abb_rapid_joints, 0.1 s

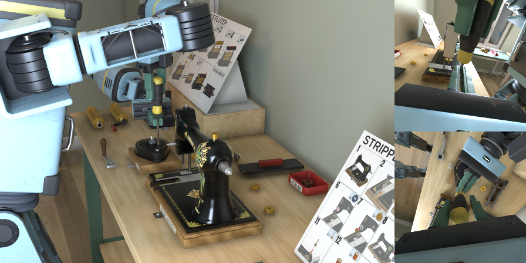R joints 112 6 -95 103 -80 85 -34, 346 49 228, -1 0 -100, 77 64 -1, 43. L joints 54 50 -75 107 -26 40 -104, 348 48 143, -10 -99 -7, -99 10 0, 6. Torso joints 502. Base. Camera -46 -1455 696, 30 89 -35, 95 -32 0
T_ROB_R: MoveAbsJ [111.6,6.2,-94.6,102.6,-80.4,84.6,-34.4], vmax, fine, tool0;
T_ROB_R: g_MoveTo 43.1;
T_ROB_L: MoveAbsJ [54.3,50.1,-74.5,107.0,-26.0,39.8,-104.0], vmax, fine, tool0;
T_ROB_L: g_MoveTo 5.7;
Set_torso [501.9];
Set_base [0.0,0.0,0.0];

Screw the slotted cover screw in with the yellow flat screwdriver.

T_ROB_R: MoveAbsJ [110.7,6.5,-93.7,103.0,-81.4,85.2,-60.1], vmax, fine, tool0;
T_ROB_L: MoveAbsJ [54.2,50.1,-74.5,107.0,-25.9,39.8,-104.0], vmax, fine, tool0;
T_ROB_L: g_MoveTo 6.9;
Set_base [0.0,0.1,0.0];
